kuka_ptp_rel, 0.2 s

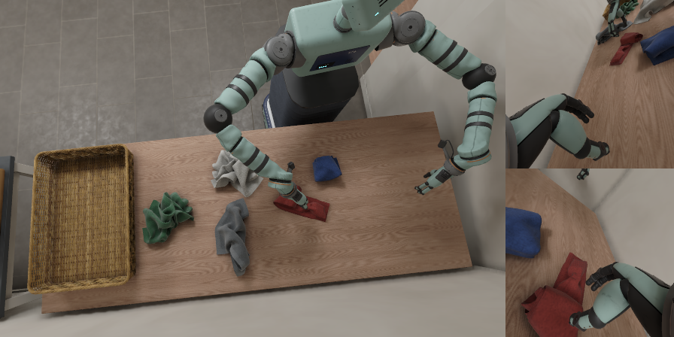R joints 87 75 -90 100 102 -40 15, 560 -244 89, -3 -3 -100, 78 63 -4, 51, tips 12 8 105, 18 71 105, 3 71 105. L joints 72 63 -52 83 114 -70 0, 609 226 150, 0 0 -100, -64 77 0, 46, tips 13 -10 105, 18 -69 106, 3 -69 106. Torso joints 212. Base. Camera 620 -420 1186, -19 3 -98, 22 98 -1

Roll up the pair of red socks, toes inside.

R: PTP_REL {A1 -3.98, A2 6.44, A3 1.58, A4 5.90, A5 -2.72, A6 7.43, A7 -3.72}
R: GRIP(56.2)
R: SET_thumb({thumb_x -0.1, thumb_y -2.7, thumb_z 0.0})
R: SET_index({index_x 0.0, index_y 3.2, index_z 0.1})
R: SET_middle({middle_x 0.0, middle_y 2.2, middle_z 0.0})
L: PTP_REL {A1 0.01, A2 -0.05, A3 0.00, A4 -0.09, A5 0.01, A6 -0.02, A7 -0.05}
L: GRIP(45.8)
